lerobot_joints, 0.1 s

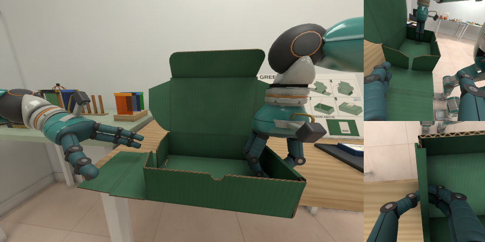R joints 84 59 -63 116 80 -90 -14, 430 -146 808, -2 1 -100, 2 100 1, 3, tips 0 -10 142, 12 10 144, -12 10 145. L joints 34 73 -24 110 136 -57 15, 400 167 855, -4 -92 -38, -99 -1 13, 126, tips 0 76 145, 12 -75 146, -12 -75 146. Torso joints 409. Base. Head 7 16. Camera 190 11 985, 96 12 -27, 12 -99 0
{"right_j1.pos": 84.4, "right_j2.pos": 58.9, "right_j3.pos": -62.6, "right_j4.pos": 116.4, "right_j5.pos": 80.2, "right_j6.pos": -90.5, "right_j7.pos": -13.9, "right_grip.pos": 2, "right_thumb_x.pos": 0.0, "right_thumb_y.pos": -9.8, "right_thumb_z.pos": 142.3, "right_index_x.pos": 11.5, "right_index_y.pos": 10.1, "right_index_z.pos": 144.1, "right_middle_x.pos": -11.5, "right_middle_y.pos": 10.2, "right_middle_z.pos": 144.8, "left_j1.pos": 34.1, "left_j2.pos": 73.4, "left_j3.pos": -24.3, "left_j4.pos": 109.5, "left_j5.pos": 136.2, "left_j6.pos": -56.8, "left_j7.pos": 14.8, "left_grip.pos": 100, "left_thumb_x.pos": 0.0, "left_thumb_y.pos": 76.0, "left_thumb_z.pos": 145.3, "left_index_x.pos": 11.5, "left_index_y.pos": -75.3, "left_index_z.pos": 146.1, "left_middle_x.pos": -11.5, "left_middle_y.pos": -75.2, "left_middle_z.pos": 146.3, "t1.pos": 408.6, "forward.pos": 0.0, "left.pos": 0.0, "turn_left.pos": 0.0, "pan.pos": 6.9, "tilt.pos": 15.8}

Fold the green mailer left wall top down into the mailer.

{"right_j1.pos": 83.4, "right_j2.pos": 58.1, "right_j3.pos": -63.7, "right_j4.pos": 115.3, "right_j5.pos": 79.0, "right_j6.pos": -89.6, "right_j7.pos": -14.3, "right_grip.pos": 0, "right_thumb_x.pos": 0.0, "right_thumb_y.pos": 12.0, "right_thumb_z.pos": 130.9, "right_index_x.pos": 11.5, "right_index_y.pos": -5.4, "right_index_z.pos": 137.8, "right_middle_x.pos": -11.5, "right_middle_y.pos": -7.4, "right_middle_z.pos": 137.5, "left_j1.pos": 34.4, "left_j2.pos": 73.3, "left_j3.pos": -24.4, "left_j4.pos": 109.3, "left_j5.pos": 136.2, "left_j6.pos": -57.0, "left_j7.pos": 15.0, "left_grip.pos": 100, "left_thumb_x.pos": 0.0, "left_thumb_y.pos": 76.0, "left_thumb_z.pos": 145.3, "left_index_x.pos": 11.5, "left_index_y.pos": -74.6, "left_index_z.pos": 145.9, "left_middle_x.pos": -11.5, "left_middle_y.pos": -74.2, "left_middle_z.pos": 146.3, "t1.pos": 407.8, "forward.pos": 0.0, "left.pos": 0.0, "turn_left.pos": 0.0, "pan.pos": 6.7, "tilt.pos": 15.7}
